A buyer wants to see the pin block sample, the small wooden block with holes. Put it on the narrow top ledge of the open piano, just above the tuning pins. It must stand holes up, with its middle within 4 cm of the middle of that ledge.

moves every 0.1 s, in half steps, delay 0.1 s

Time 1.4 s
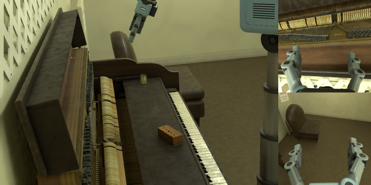C520 R652618844491528595598485514104e725562777 L488587654458590511487506401104e526510574

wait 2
L499506502504496498500
L498516506509492497500
L497526508516486494500
L497536512521480490500
L496546514526474486500
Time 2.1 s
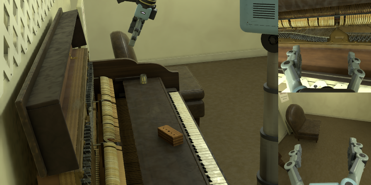C520 R652618844491528595598485514104e725563776 L487593656461590516497517401104e525518572

L497556515529470485500
L499566516534464482500
L503576514538458479500e512618474
L505586511538452475500e525628476
L511594509539446473500e540630479
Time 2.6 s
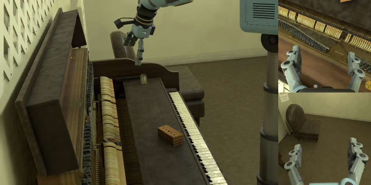C520 R652618844491528595598485514104e725563776 L487611660468589532534542416104e528543567

L516600505539442470500
L524604499535440468500
L534610496535438465500
L542610492533438464500
L548610489530438465500
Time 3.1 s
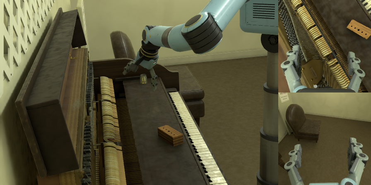C520 R652618844491528595598485514104e725563777 L493638660473585545582545464104e545575564

L557608487525438466500
L564602487522440467500
L567594486521444468500
L568586485517450471500
L567576486513454473500
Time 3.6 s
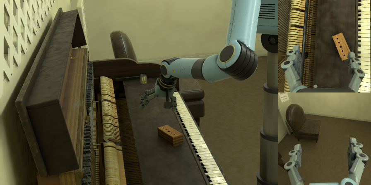C520 R652618844491528595598485514104e725563776 L509665656473583548596520519104e571595567

L563564491512460474500
L555552493509466479500
L545540494508474484500
L535530494505482489500
L521518497503488492500
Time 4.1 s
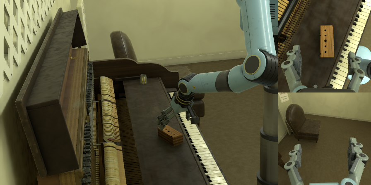C520 R652618844491528595598485514104e725563776 L522678654473584548588502547104e587601572

hold
hold
hold
hold
L496522509500500500487
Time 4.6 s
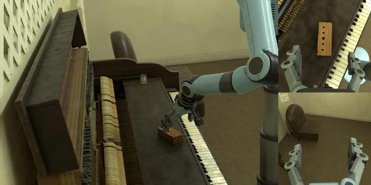C520 R652618844491528595598485514104e725563776 L523679654473584548587500549104e588601572

L491546521500500500470
L486564532
L484566535500500500471
L487552527
L492532516
